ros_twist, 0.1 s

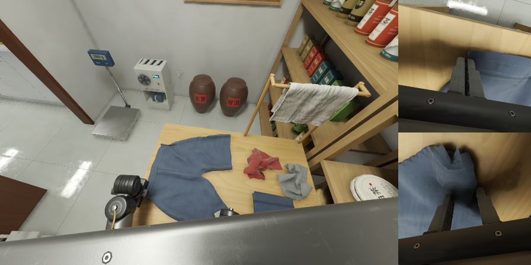R 151 -109 815, 0 0 -100, -95 -32 -1, 36. L 308 243 832, 0 -1 -100, 96 -28 0, 3. Base. Head -6 54. Camera 122 -7 1601, 58 -6 -81, -10 -100 0

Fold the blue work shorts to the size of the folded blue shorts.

right_twist: {linear: {x: -0.004, y: 0.001, z: -0.003}, angular: {x: -0.01, y: 0.03, z: 0.01}}
right_gripper: {position: 0.030}
left_twist: {linear: {x: 0.000, y: 0.000, z: 0.000}, angular: {x: 0.00, y: 0.00, z: 0.00}}
left_gripper: {position: 0.000}
cmd_vel: {linear: {x: 0.000, y: 0.000}, angular: {z: 0.00}}
head: {pan: 0.00, tilt: 0.00}
